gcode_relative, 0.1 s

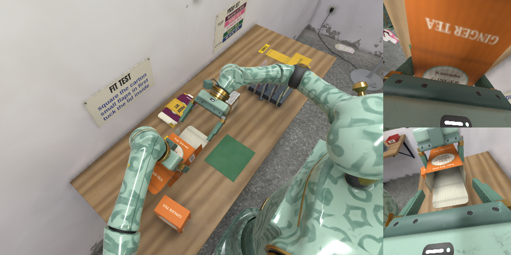R 471 -7 228, 0 88 -47, 100 -1 -1, 110. L 469 113 178, -2 -34 -94, 100 -1 -1, 103. Base. Camera 218 313 847, 36 -42 -83, -77 -64 0

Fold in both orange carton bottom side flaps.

T1 G91 G1 X-0.7 Y2.9 Z-4.2 A0.1 B0.4 C0.0 S110.0
T2 G91 G1 X0.0 Y0.0 Z0.0 A0.0 B0.0 C0.0 S99.2
